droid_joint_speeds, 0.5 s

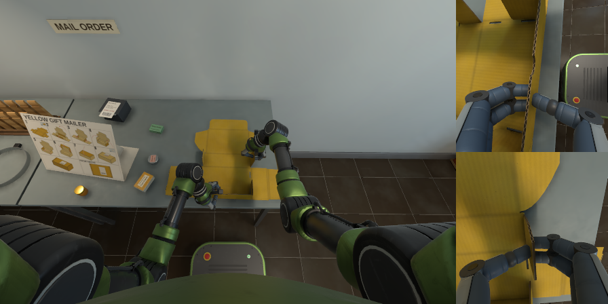R joints -3 17 70 39 -85 91, 569 -130 51, 0 -2 -100, -1 -100 2, 0, tips 0 -8 126, 12 6 129, -12 5 129. L joints -15 -9 99 26 -110 7, 377 48 48, 24 -41 -88, -97 1 -26, 0, tips 0 7 126, 12 -7 129, -12 -6 129. Torso joints 716. Base. Head 0 60. Camera 98 -1 925, 50 0 -87, 0 -100 0

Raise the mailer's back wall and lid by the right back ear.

[0.01, -0.31, 0.42, 0.03, 0.22, -0.18, 1.00, 0.000, 0.000, 0.000, 0.000, 0.000, 0.000, 0.000, 0.000, 0.000, 0.00, 0.00, 0.00, 0.00, 0.00, 0.00, 1.00, 0.000, 0.000, 0.000, 0.000, 0.000, 0.000, 0.000, 0.000, 0.000, 0.000, 0.000, 0.000, 0.000, 0.00, 0.00]
